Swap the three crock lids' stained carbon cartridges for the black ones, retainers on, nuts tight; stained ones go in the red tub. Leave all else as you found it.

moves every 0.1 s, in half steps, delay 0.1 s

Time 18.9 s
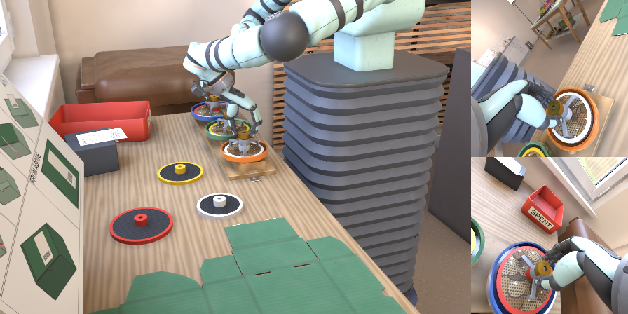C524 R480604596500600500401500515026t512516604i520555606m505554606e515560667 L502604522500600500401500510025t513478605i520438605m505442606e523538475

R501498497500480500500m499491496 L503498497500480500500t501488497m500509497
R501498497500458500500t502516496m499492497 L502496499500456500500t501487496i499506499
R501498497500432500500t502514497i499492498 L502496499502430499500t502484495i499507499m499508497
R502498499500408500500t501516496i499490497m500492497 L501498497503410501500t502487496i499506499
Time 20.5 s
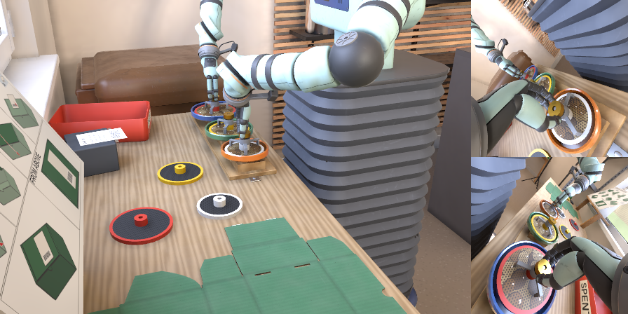C524 R480604596500600500501500400022t513520604i520555605m505553605e489507667 L502604522500600500506500400021t511477604i520441605m505446605e551542449

R505496502499412498500t500520494i498486496m500492497 L505498507500414500500e550528492
R503498503497402499500 L505498507500406500500t506479493e560556507
R503498503499398498500 L503498507503400501500e562578528
R503498503500398500500t502518494i497486495m500491496 L503498507503396501500e557592549
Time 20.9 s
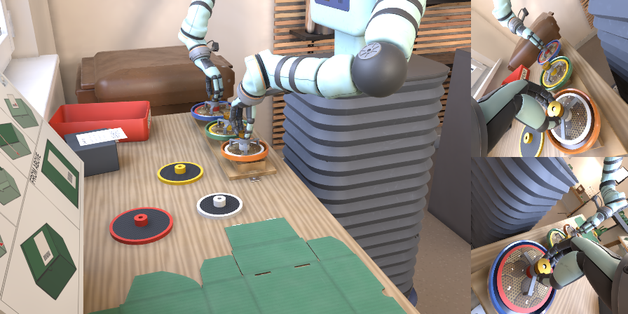C524 R481604595500600500559500420021t512521604i521556606m505553605e488516665 L502604521501600499562499422021t510477604i520442604m505446604e562548447

R501498504501396502500 L501498508501396502500e548600572
R500498504503396501500 L501498508499396503500
R500498506503398501500 L499498509501396502500
R498498505502398499500e476502430 L499498509501396502500
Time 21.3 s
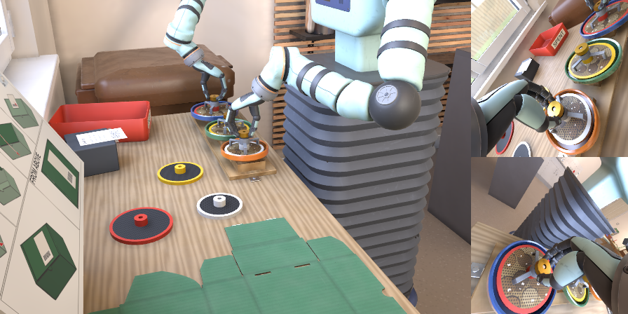C524 R481604595500600500599500485021t511521604i521556605m504553605e480519651 L503604521500600500599500489021t510477604i520442604m505446604e573569462

R498498505502404499500 L499498509498404501500t508479493
R498498505501424502500 L498498507498426501500
R497498503501448502500t501512497i498492498m500495498 L498500507498448501500t505487497i499504500m500504499
R497498503501472502500t500502500i500499500m500499500 L498500507498472501500t500498500i500501500m500501500e497510548
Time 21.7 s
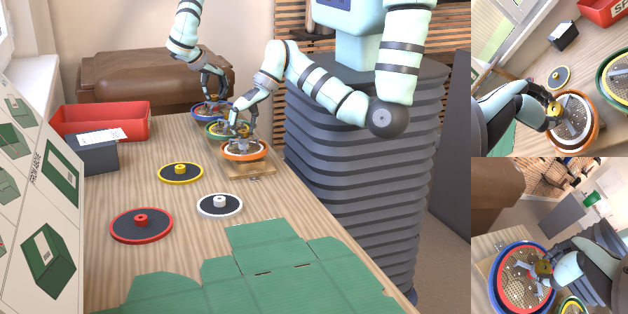C524 R481604595501600500586500551021t511521604i521555605m504553605e477520639 L503604521500600501584500555021t511477604i520442604m505446604e579584491

Rt500499500i500501500m500501500 Lt499501500i500499500m500499500
R496498501501504502500t500499500i500502500m500501500 L498500505500504500500t500502500m500499500
R497500503501516502500t501498500i500502500m500502500 L500498504500518500500t501502500i500498500m500499500
R500500504501534502500t501497500i500502500m500501500 L500498504500536500500t501502500i500497500m500498500
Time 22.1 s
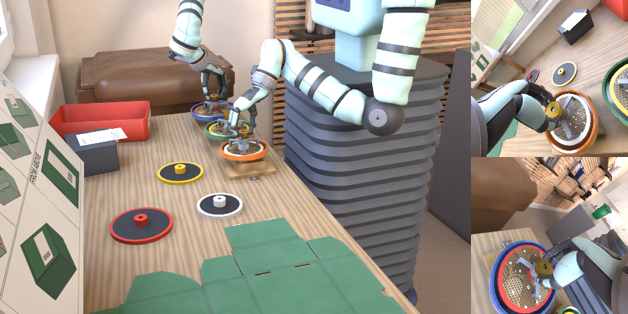C524 R481604595500600500579500561024t511519604i521558606m504555605e476520637 L503604522500600500576500564024t509479604i520441605m504444605e579585497

R501500502501554502500t501494500i500506500m501508500 L501498502500554500500t502506500i500494500m501493500e483470404
R501498502500576500500t501496500m501508499 L501496502500576500500t503506500i500496500m501493499
R503498501500592500500m502508499e517494556 L502496499500592500500t503505500i500498500m501494500
R503498501500596500500i499501500m501503500 L504496499500596500500t502501500m500498500
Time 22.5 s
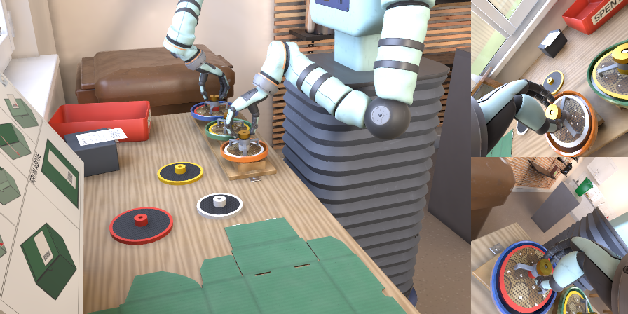C524 R480604596500600500597500524035t512515604i521563606m505562605e478520643 L502604522500600500596500528035t511485604i520436605m505438605e576579477

R503498501500596500500m501500500 L504496499502596499500
R503498503500598500500m500498500 L502496499502598499500
R503498503498598501500e535488566 L502496499502598499500
R503498503498598501500 L502496499502598499500
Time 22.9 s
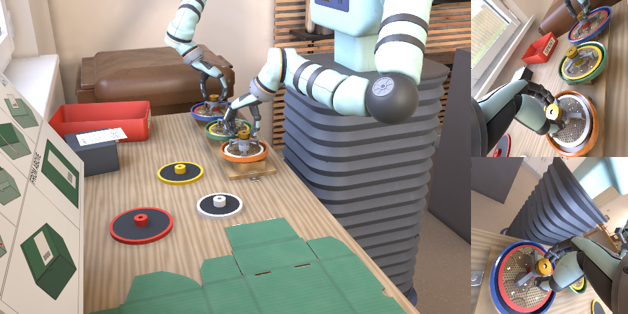C524 R480604595500600501588500452038t512514604i520564606m506565605e483519657 L502605522500600499590500455038t513486604i520436605m505436605e568559453

R503498503500598500500 L499496498502596499500
R503500503500596500500 L499496498502596499500
R503500501501586502500e507456514 L497496499502586499500
R504496499498562501500 L498494501503562501500
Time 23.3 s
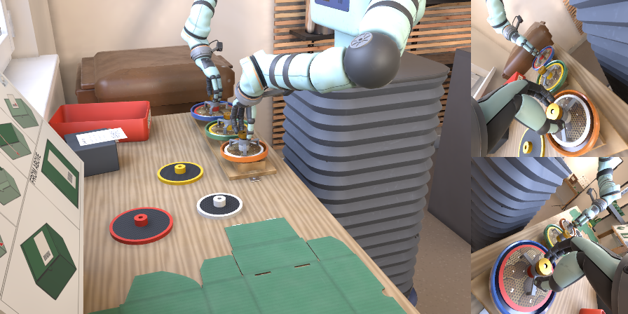C524 R480604596500600501532501405037t512514604i520564606m506564605e490514669 L503605522500600499536499407038t513486604i520436605m505436605e554541446

R509494497497540499500e496478495 L502496499502542499500
R509496497497532499500e519520523 L503498501500534500500
R504496499498532501500e539550543 L503498501500532500500
R501498502501534502500 L503496501500534500500
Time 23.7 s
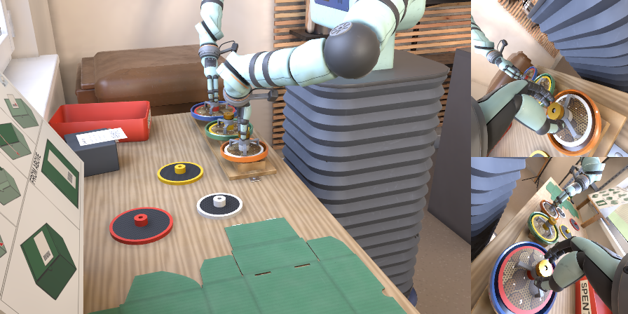C524 R481604595501600500495500400037t512514604i520564606m506564605e491510670 L502604522499600501498501400038t513486604i520436605m505436605e548539449

R501500502501548502500 L503496501498546501500
R502500499500570500500 L502498499498570501500
R500498500500588500500 L500498500500586500500
R498496501499596503500 L500498500500592500500
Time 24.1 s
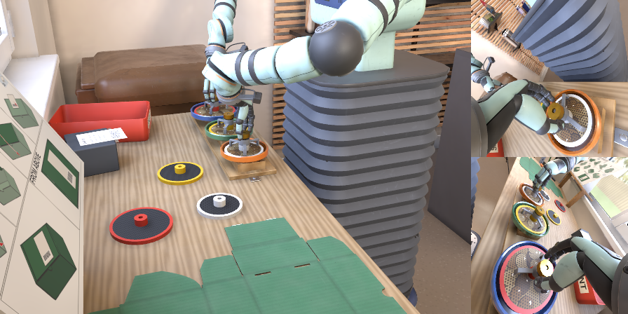C524 R481605596501600501458501409037t512514604i520564606m506564605e502524679 L502604522499600500460500408038t513486604i520436605m505436605e541539454

R500496500500598504500 L502498499498596501500
R502496499501598502500 L502496499498598501500
R504496499501594502500t500505500i500494499m500496500 L502496499498592501500t500495500i500504500m500504500
R506498498501582502500 L502498499496582501500
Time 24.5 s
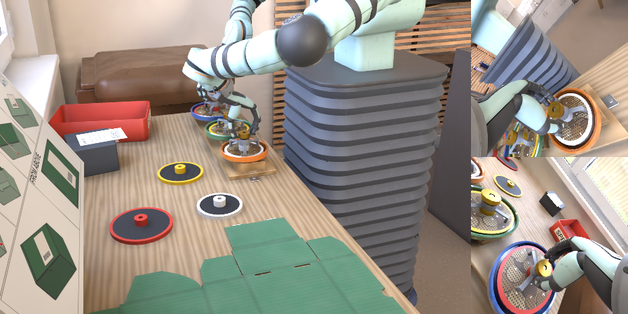C524 R480604596501600500412500453037t512514604i520564606m506564605e511544678 L502604522500600501413500450038t513486604i520436605m505436605e528537466

R505498496501564502500i500495500m500496500 L502498499498564501500m500504500
R505498496503542501500t501499500i500496500m500496500 L502498499498540501500t500496500i500504500m500504500
R505498496502522499500i500497500m500496500 L502498499498522501500t500497500m500504500
Ri500496500m500496500 Lt500497500i500499500m500504500
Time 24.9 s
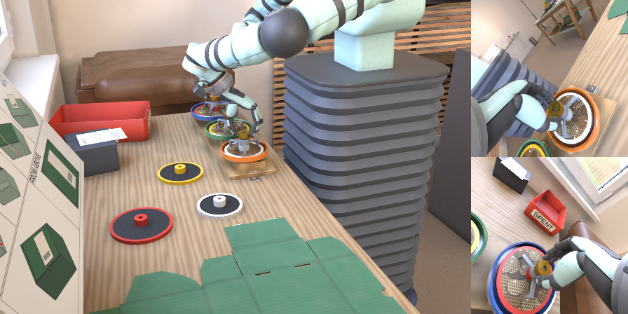C524 R480604596500600499400500508030t512517604i520559605m505560605e518561668 L502604522500600501400500504029t513481604i520439605m505440605e522536475

Rt500499500i500498500m500496500 Lt500497500m500504500
Ri500501500m500496500 Lt500497500m500499500
Rt500501500i500499500m500500501 Lt500496500
Rt500506499i500497499m500499499 Lt500495499i500503500m500504499
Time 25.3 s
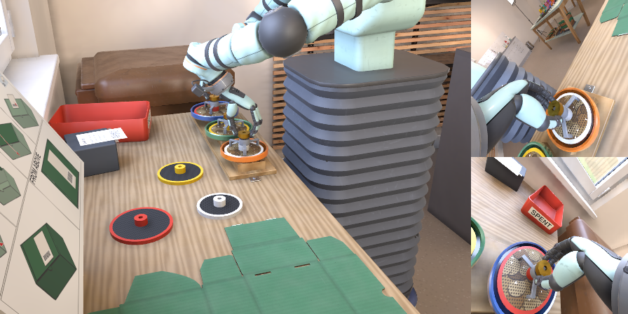C524 R480604596500600500401500514028t513516604i520557605m505555605e518563666 L502604522500600500401500510025t513478604i520438605m505442605e522536475

Rt501513498i499493499m500495498 Lt501488496i499507499m500509497
Rt501520495i499490497m499491496 Lt501491497i499506499
Rt501517496 Lt501488497i499506499
R501498497500482500500t501518496i499489497m499490497e480472516 L503496497501482502500t501488497
R501498497500460500500 L501496497501458502500t501487497i499506499m500507498
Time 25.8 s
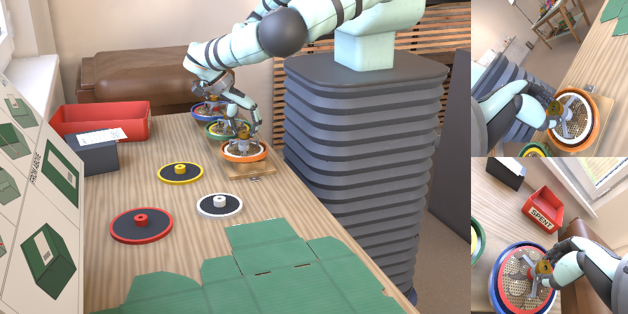C524 R481604596500600500401500512022t513520604i520555605m505555605e518563666 L502604522500600500400500508022t513477604i520440605m505444605e522536475

R502498499500434500500t502520495i498489497m500491497 L502498499500434500500t502487496
R502498499500410500500t502521494 L504498499502412499500i499507499
R502498499500400500500 L504496499502400499500t502486496m500507498
R503498501500398500500 L502496499500398500500t502484495i499508498m500508497
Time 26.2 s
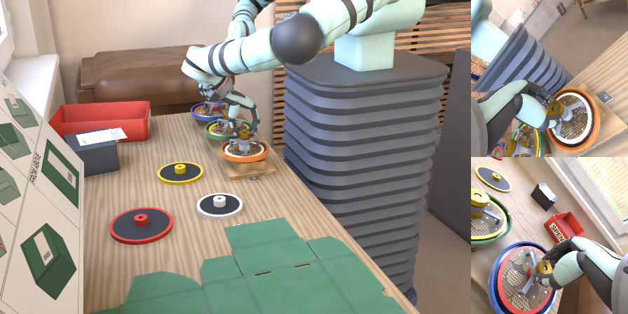C524 R481604596500600500410500457022t513520604i520554605m504554605e512546677 L502604522500600500412500453021t512477604i520441605m505445605e527537467

R504498500499396498500e457396510 L502498499500398500500t503481494i499509498m500508497
R504498500499398498500 L504498500503400501500m500508497
R501498502499418498500 L504498500503418501500t503480493
R501498502500440500500 L505496502502440499500
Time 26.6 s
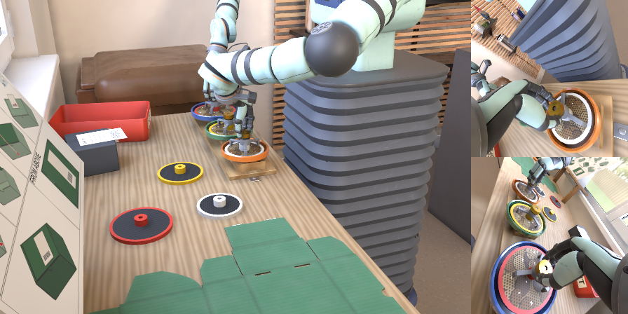C524 R481604595500600501458501409022t513520604i520555605m504554605e503524679 L502604522500600499461499408021t512477604i520442605m505446604e541539454

R501498502500450500500 L503496503502452499500e528496479
R499498503500454500500e454450455 L504498505503454501500
R497500503503448501500e479494478 L504498505501446502500
R499498503502430499500t499519494i498487496 L504498505500428500500
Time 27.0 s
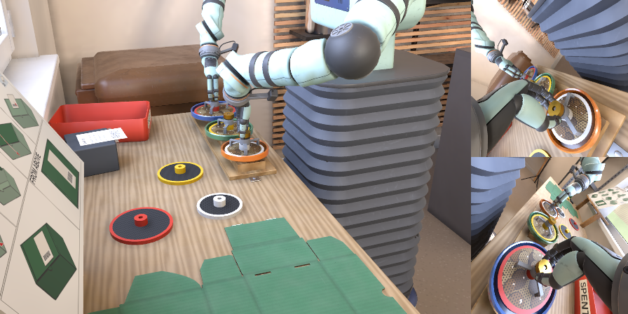C524 R481604596499600501502501400022t515521604i520556606m504554605e492511671 L502604522500600500507500400021t511477604i520442605m505446604e548539449

R501498502499414498500 L504498505500416500500
R501498502499404498500 L505500507500408500500t506479493
R501498502499398498500 L503500509502402499500
R501498502500396500500t497518495m501490496 L503498507503398501500e562598541
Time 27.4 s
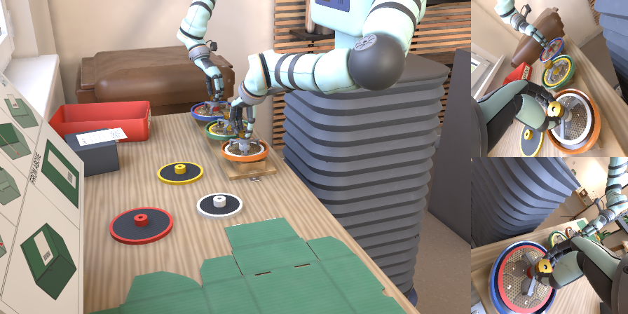C524 R481604596500600500564500423022t515521604i520556606m504555605e490518667 L502604521501600499567499426021t510477604i520443605m505446604e558543446

R501498502500396500500 L501498508501396502500
R499498503502396499500e461508423 L501498508499396503500
R499498503502398499500 L499498509499396503500t509479493
R498498501501398502500 L498500507500396500500
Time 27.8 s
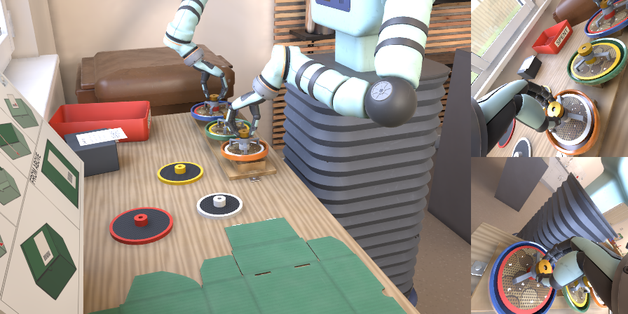C524 R481604596500600500600500491022t513520604i520555606m506555605e482521653 L503604521500600501600500495021t509478604i520443605m505446604e569564457

R498498501501402502500 L498500507500402500500
R498498501503420501500 L500500506498420501500
R497500499503442501500t500514496i499492497m499493497 L500500506498442501500t506485496i499505499m500505499e512532602
R497500499500466500500t500504499i500498499m500498499 L498500507498468501500t501496499i500502499m500502499
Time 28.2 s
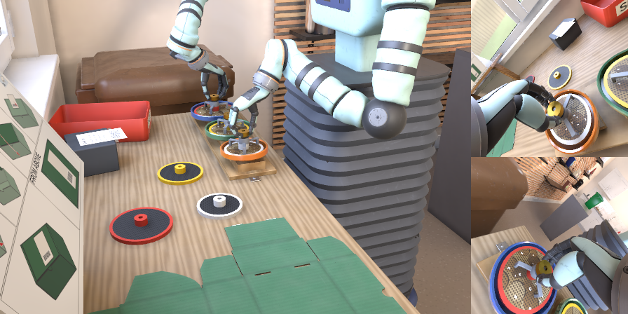C524 R481604596500600500587500549022t512520604i520555605m506555605e477522641 L503604521500600501585500553021t511477604i520442605m505446604e576583486

Rt501499500i500501500m500501500 Lt499501500i500500499m500499500
R498498501501502502500t501498500i500501500 L498500505498502501500t500502500i500499500
R498498501501512502500t500498500i499501500m500501500 L500500504500514500500t501502500i500498500m500498500
R500498500500530500500t500497500i499502500m500501500 L501498504500532500500t501502500i500497501m500498500
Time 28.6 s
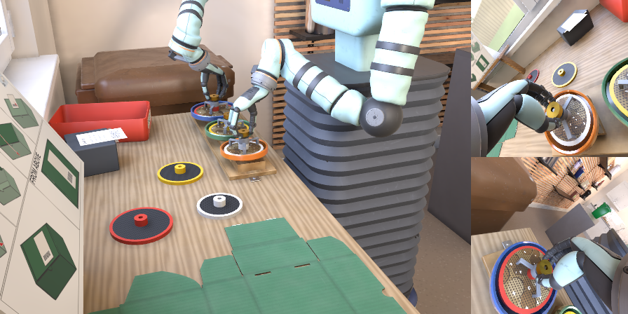C524 R481604596500600500581500559026t512519604i521557606m506558606e477522639 L502604522499600501578500563025t509480604i520441605m504443605e577584493

R500498500500550500500t500494500i499507500m500506500e506496521 L501496504500550500500t502506500i500494500m500494500e481468413
R502498499501572502500t500496500i499508499m500507499 L501496502500572500500t503506500i500496500m501493500
R502498499501588502500i500506500m500507499 L502498499500590500500t503504500
R503498501500594500500i500502500m500502499 L504498499500596500500m501497500
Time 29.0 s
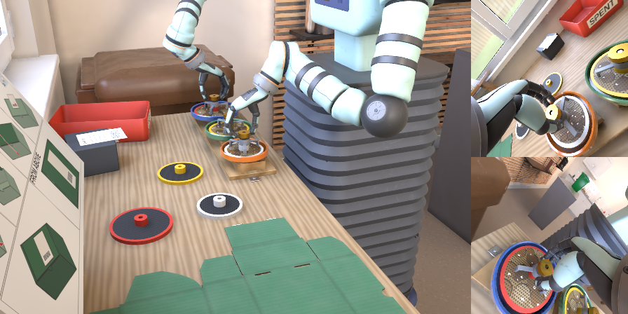C524 R480604596499600500598500518037t512514604i520564605m506564605e478522644 L502604523499600500597500523036t511485604i520436605m505437605e573577475

R504498500500596500500t501500500i500499500 L504496499500598500500m501500500
R503496501498596501500m500498500e531490565 L502496499500598500500m500501500
R503496501498596501500 L502496499502598499500
R503498501498596501500 L502496499501598497500
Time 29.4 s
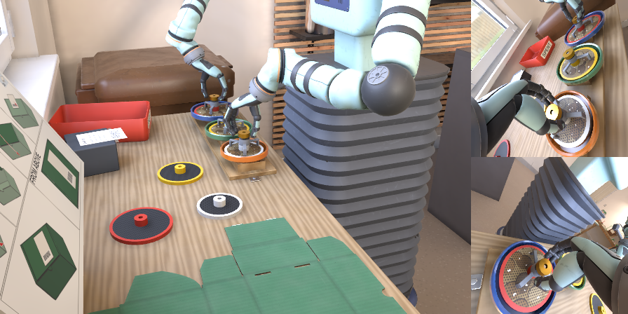C524 R480604596499600501585501447038t513514604i520564605m506564605e484521658 L503604522500600499587500450038t513486604i520436605m506436605e566557452

R503498501498596501500 L500496500502596499500
R503498501498596501500e528472541 L499496498502596499500
R503498503500592500500 L499494496500592500500
R503498501498574501500 L497494499502574499500
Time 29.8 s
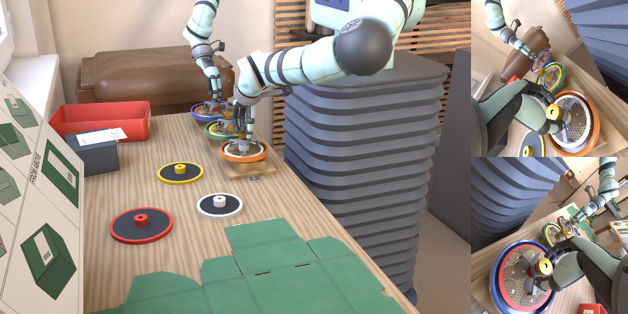C524 R480604596499600501527502404037t513514604i520564605m506564605e492516670 L502604522500600499531499405037t513486604i520436605m505436605e552537446

R506496498497554499500e505484507 L501496502502556499500
R507494495497546499500 L503496501500548500500
R505498496498550501500 L503498501500550500500
R503500501501566502500 L501498502500566500500
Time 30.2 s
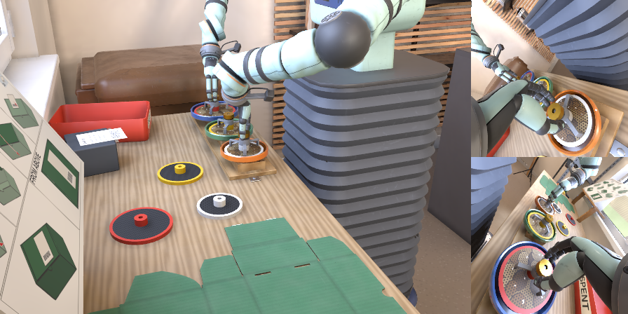C524 R481604595501600500484500401037t513514604i520564605m506564605e495513673 L502604522500600500488500401037t513486604i520436605m505436605e544534449

R501498502501584502500 L503498501498584501500
R498496501499594503500 L502498499498592501500
R496496501499598503500 L500498500500594500500
R498496501501598502500 L500498500498596501500
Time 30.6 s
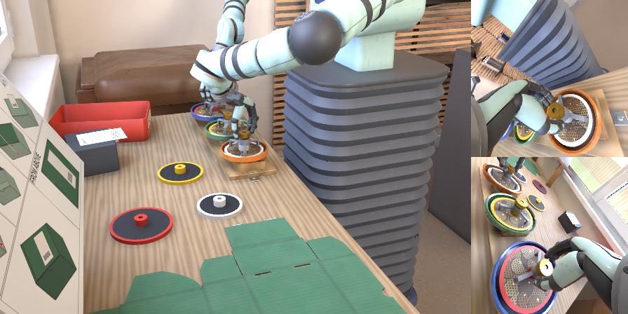C524 R481604596501600500428501430037t513514604i520564605m506564605e507531681 L502604522499600501431500428037t513486604i520436605m505436605e534535458

R501498497501596502500t500502500i500498500m500498500 L502498499498596501500t500498500i500501500m500502500
R504498499501588502500t500505500i500495500m500495500e521598447 L502496499498586501500t500495500i500504500m500505500
R504496499503576501500 L502496499498574501500
R504496499503554501500t500504500i500496500m500496500 L504498499498554501500t500496500i500504500m500505500
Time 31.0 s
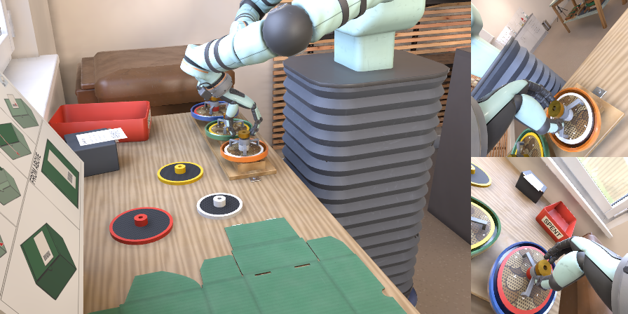C524 R480604596500600499400500493032t513517604i520561605m506561605e513551674 L502604522500600501401500489033t513484604i520438605m505439605e523534471

R504498499503532501500t500499500i500496500m500496500 L503498497498532501500t500497500i500504500m500505500
R503500497503514501500i500496500m500496500 L501498497498514501500t500497500i500499500
Ri500496500m500496500 Lt500497500m500502500
R502498499i500495500m500495500 Lt500497500m500499500
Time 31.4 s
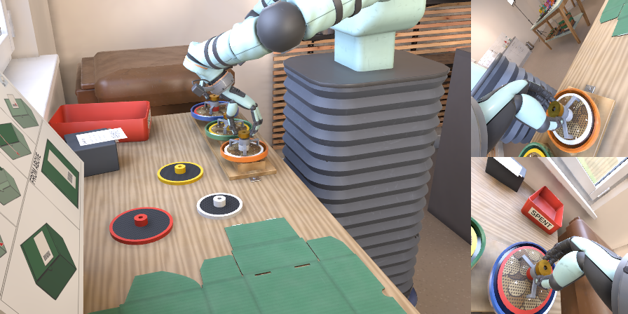C524 R481604596500600499401500514028t512517604i520557605m506557605e517562667 L502604522500600500401500510026t513480604i520440605m505443605e521533475

Rt500504500i500499500m500499500 Lt500497500
R502498499500498500500t501512498i500496499m500496498 L502498499501496502500t500496500
R504498499500480500500t502520495i499492497m499493496 L502498499501480502500t500501500
R504496499502456499500t502522494i499491497m499491496 L504498499500458500500t500495499i499503500m500504499
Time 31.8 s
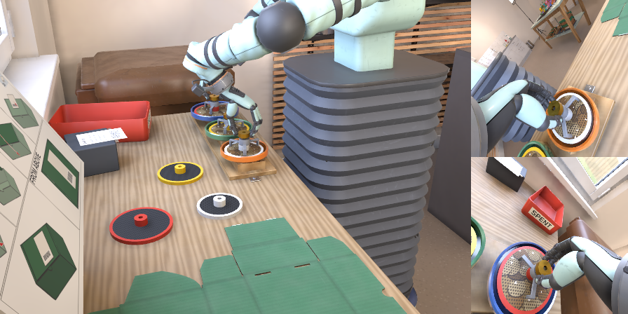C524 R481604596500600500401500512024t513518604i520555605m506555605e517562667 L502604522500600500400499507025t513478604i520438605m505441605e521533475

R501496497502430499500t502521494i498488496m499490496e465412549 L504498499500430500500t501490497i499506499m500507497
R501496497500410500500 L504498499500410500500t501488497m500507498
R502496499500400500500 L504498499502400499500t502487497i499506499
R504496500499396498500t500521494m500491497 L504496499502398499500t503486496i499507499m500505499e555506435
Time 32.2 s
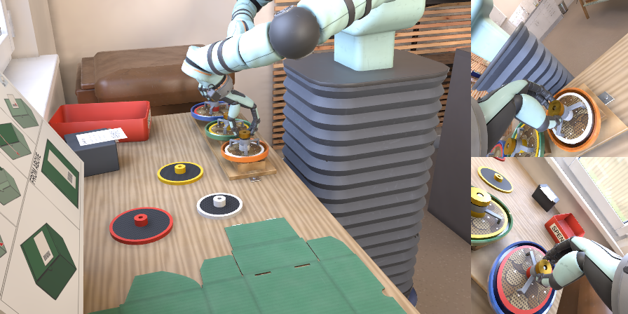C524 R480604596500600501410500456022t514519604i519555605m505553604e511545677 L502604522500600500412499452022t512477604i520440605m505445604e526534467

R504498500499396498500 L504496499500398500500t504484495m500505498
R504498500499400498500 L504498499503400501500t505482494i499508498m500506498
R503496501497420499500e442416470 L504498500503420501500t506481494
R501496502497444499500 L506498500502442499500t506481493i499511497m499506498
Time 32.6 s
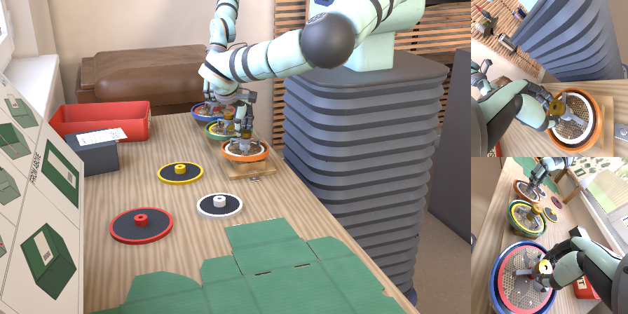C524 R481604595500600501466501406022t513520604i519555605m505554605e503524679 L502604522499600500469500405018t510475603i520441605m505447604e539535454

R501496502500454500500t501518495i499490497m500492497 L505498502502452499500t506481494
R501498502502456499500t501519495i499489497m500491497e453448454 L505498502502456499500
R499498503503450501500t501520494m500490496 L507498502500448500500t507481493m500503499
R501498502503430501500i499488496 L506500504500428500500
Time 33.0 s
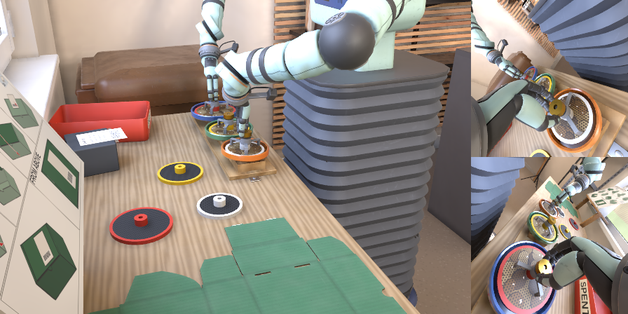C524 R480604596500600501502501400022t513520604i520556605m505554605e492510671 L502604521500600500506500400016t510474603i521441605m504450603e546535448

R503498501499410498500t499519494i498486496 L507500506500414500500
R503496503499402496500 L507500508502406499500
R501496504499398498500 L506500511503400501500
R501498502500398500500 L503498509501396502500t511480493i498509498m500502500
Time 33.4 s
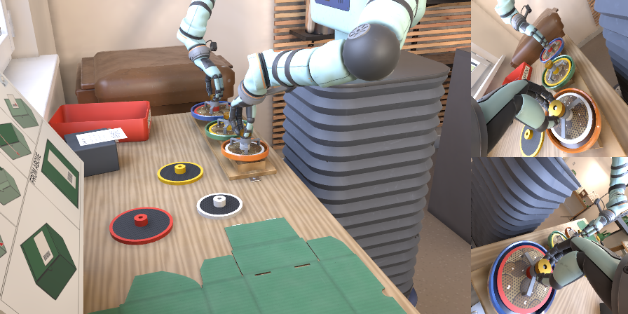C524 R481604595500600500564500423022t513521604i520556606m505554605e489517667 L502604521501600500566499425016t508475603i521443604m505450603e555538445

R501498504500396500500 L503498509501394502500t507481494i498508498m500505498
R500496504502396499500e461508425 L502500510501396502500
R499498503503398501500 L500500511501398502500
R499498503501398502500 L499500509500398500500
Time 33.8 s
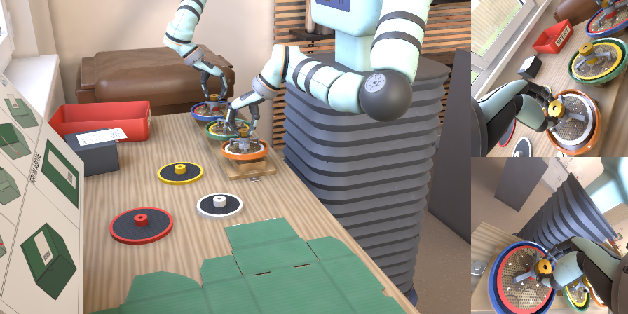C524 R481604595500600500600500491022t512521604i519556606m505554605e482521653 L502604521500600501600500495016t505474603i520443605m504449603e566560455

R497496503500402500500 L499500509498402501500
R497498503502420499500 L501500508498420501500
R496498501503442501500t501514496i499491497m500493497 L501500508498442501500t507487497i499505499m500504499
R498498501501466502500t500504499i500497499m500498499 L499500509498468501500t502497500i500502500m500501500
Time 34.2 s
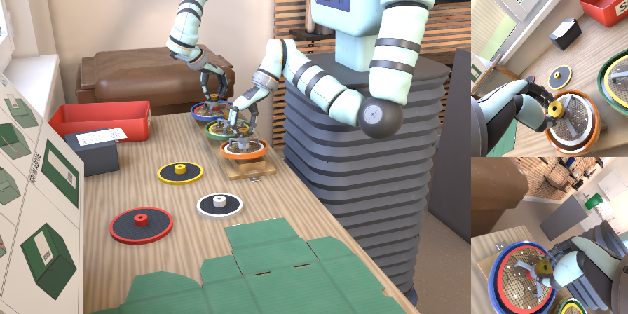C524 R481604596501600500584500554022t512520604i519556606m505554605e477522641 L503603521500600501582500557015t504474603i520443605m504449603e573581482

Rt501500500i500501500m500501500 L498500507500488500500t500501500i500499500m500500499
R498498501501502502500t501499500i500502500m500501500 L498502505500502500500t501502500m500499500
R498498501501514502500t500498500i500502500m500501500e500494500 L500502506500514500500t501502500i500498500m500499500e491488469
R498498501500530500500t500497500i500502500m500502500 L500500506500532500500t502502500i500497500m500498500
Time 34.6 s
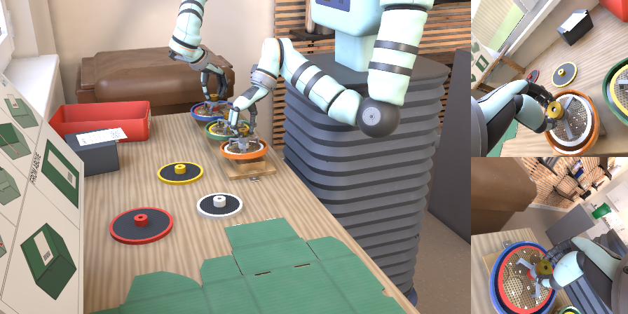C524 R481604596500600500581500559026t512519604i520558606m505557605e477522639 L502604522500600500578500563020t503477603i520442605m504447603e574583490

R500498500500548500500t500494500i500506500m500506500 L501498504500550500500t504507500i500493500m500493500
R503498501501572502500t501496500i500507499m500507499 L501498502500572500500t508509501m501490501e468434380
R503498501501590502500i500505499m500507499 L501498502500590500500t511509501i500497500m502489501
R503498501500596500500i500501500m500503500 L503496501500596500500t509505501m501494501
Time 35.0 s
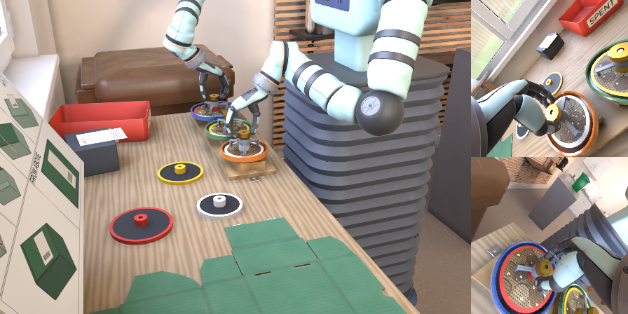C524 R481604596499600500598500518037t512514604i520564605m505563605e478521644 L502604522500600500597500523034t508484603i520436605m504439604e569574471

R503496501498596501500m500500501 L504494499502598499500t503501501m501499501
R503496501498596501500m500498500e531492565 L504496499502598499500t500498501
R503498501497596499500 L503498501502598499500
R503498501498596501500 L502496499502598499500
